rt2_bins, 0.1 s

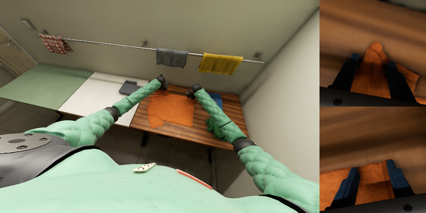R 885 -119 19, 38 0 -93, 1 -100 0, 44. L 939 184 18, 45 0 -89, 1 -100 0, 44. Base. Camera 137 18 827, 57 14 -81, 24 -97 0

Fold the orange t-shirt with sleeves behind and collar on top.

0 126 128 132 128 128 128 154 126 128 132 128 128 128 152 128 128 128
